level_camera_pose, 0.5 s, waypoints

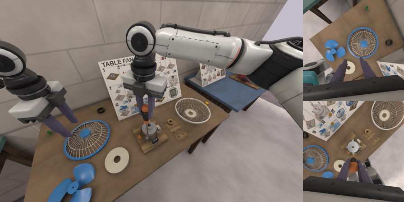R -21 311 263, 0 100 0, 92 0 -40, 29. L -311 338 216, 0 100 0, -12 0 99, 50. Base. Camera 567, 0 68 73, 100 0 0
R495578316500600500592500460029 L422584304500600500488500599050 B500500500

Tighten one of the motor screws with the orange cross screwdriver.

R494581316500600500596500528000
